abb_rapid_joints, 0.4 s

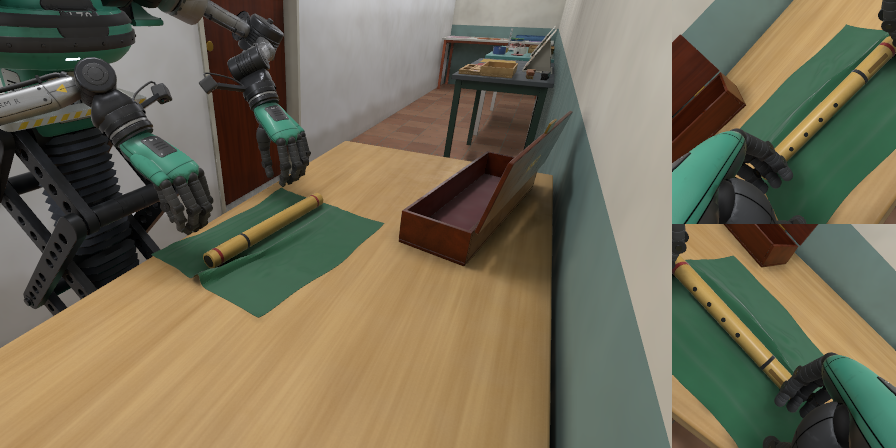R joints 33 44 -57 129 16 -82 59, 399 -87 837, -1 0 -100, 99 13 -1, 31, tips 15 25 124, 21 70 125, 4 73 125, -12 73 122, -28 75 109. L joints 42 60 -62 128 31 -63 51, 418 137 837, -2 -1 -100, -95 31 2, 35, tips 15 -22 124, 21 -72 125, 4 -73 125, -13 -73 122, -27 -75 109. Torso joints 268. Base. Camera 864 -473 1134, -40 78 -48, 88 47 2
T_ROB_R: MoveAbsJ [32.5,44.5,-57.4,129.3,15.5,-82.1,59.5], vmax, fine, tool0;
T_ROB_R: g_MoveTo 31.2;
T_ROB_R: Set_thumb [15.3,24.9,124.0];
T_ROB_R: Set_index [20.9,69.8,125.2];
T_ROB_R: Set_middle [4.1,72.5,125.1];
T_ROB_R: Set_ring [-12.5,73.1,121.7];
T_ROB_R: Set_little [-28.0,75.5,109.2];
T_ROB_L: MoveAbsJ [41.8,59.9,-62.4,127.5,31.4,-63.0,50.9], vmax, fine, tool0;
T_ROB_L: g_MoveTo 35.3;
T_ROB_L: Set_thumb [14.8,-21.9,124.4];
T_ROB_L: Set_index [20.9,-71.9,125.4];
T_ROB_L: Set_middle [4.2,-72.6,125.3];
T_ROB_L: Set_ring [-12.7,-73.4,121.6];
T_ROB_L: Set_little [-27.2,-75.0,109.1];
Set_torso [267.8];
Set_base [0.0,0.0,0.0];

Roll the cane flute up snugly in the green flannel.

T_ROB_R: MoveAbsJ [32.6,41.2,-57.9,127.7,12.4,-85.1,62.6], vmax, fine, tool0;
T_ROB_R: g_MoveTo 36.3;
T_ROB_R: Set_thumb [15.0,21.4,124.2];
T_ROB_R: Set_index [20.6,72.6,125.2];
T_ROB_R: Set_middle [4.1,72.0,125.1];
T_ROB_R: Set_ring [-12.5,73.0,121.7];
T_ROB_R: Set_little [-28.0,75.6,109.2];
T_ROB_L: MoveAbsJ [41.2,56.8,-62.4,127.1,27.0,-66.5,55.7], vmax, fine, tool0;
T_ROB_L: g_MoveTo 35.7;
T_ROB_L: Set_thumb [14.9,-21.3,124.5];
T_ROB_L: Set_index [20.9,-71.8,125.6];
T_ROB_L: Set_middle [4.1,-72.4,125.4];
T_ROB_L: Set_ring [-12.7,-73.3,121.6];
T_ROB_L: Set_little [-27.2,-74.9,109.1];
Set_base [0.1,0.0,0.0];
